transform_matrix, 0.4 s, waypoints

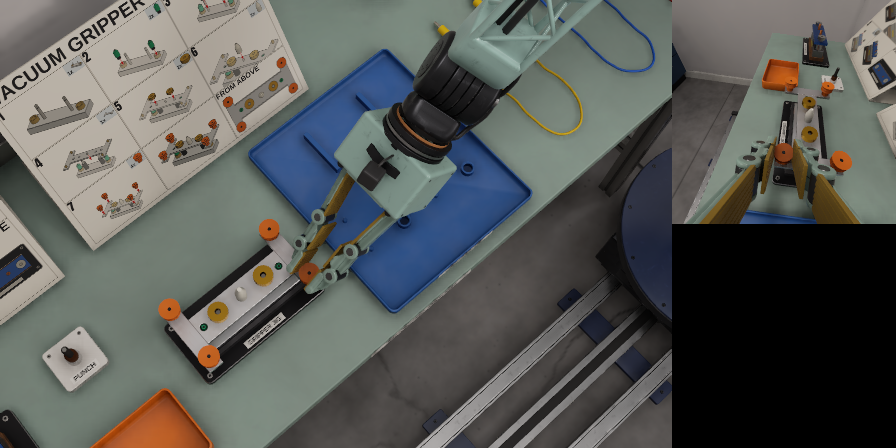R 878 -377 106, 70 0 -71, -1 -100 0, 26. Base. Camera 1113 -64 1301, -24 -27 -93, -75 66 0
matrix: 0.711 -0.006 0.703 0.878 -0.005 -1.000 -0.004 -0.377 0.703 -0.001 -0.712 0.106; gripper: 0.026
base: 0.000 0.000 0.000

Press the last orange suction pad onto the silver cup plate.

matrix: 0.711 -0.006 0.703 0.878 -0.004 -1.000 -0.004 -0.377 0.703 0.000 -0.711 0.109; gripper: 0.037
